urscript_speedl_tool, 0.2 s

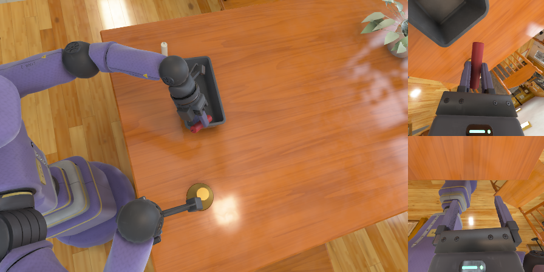R -57 593 1, 0 100 0, 42 0 -91, 68. L 58 624 254, 41 86 -30, 81 -49 -31, 18. Camera 777, 10 94 32, 99 -11 0

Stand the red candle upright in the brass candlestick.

speedl(in_tool([0.000, 0.000, 0.000, 0.00, 0.00, 0.00]), a=5) # right
rq_move(0) # right
speedl(in_tool([-0.112, 0.049, 0.021, -0.25, -0.32, -0.98]), a=5) # left
rq_move(255) # left
